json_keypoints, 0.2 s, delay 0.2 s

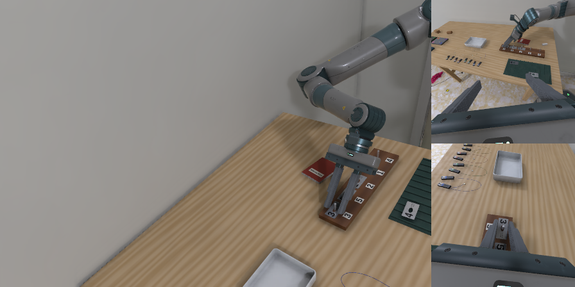R 702 -365 834, 62 -12 -78, -19 -98 0, 30. L 642 83 1035, 15 -74 -66, -97 -23 4, 128. Camera 1345 -186 1550, -62 -54 -57, -55 82 -18
{"right": {"points": [628.3, -350.9, 927.2, 707.0, -340.5, 833.9, 697.8, -389.3, 833.9]}, "left": {"points": [623.9, 170.9, 1114.6, 569.9, 65.2, 1038.5, 713.6, 100.0, 1032.2]}}

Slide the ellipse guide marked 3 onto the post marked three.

{"right": {"points": [627.9, -350.9, 926.1, 707.5, -335.6, 832.7, 696.5, -394.2, 832.7]}, "left": {"points": [623.8, 171.1, 1114.5, 569.9, 65.3, 1038.4, 713.6, 100.1, 1032.2]}}
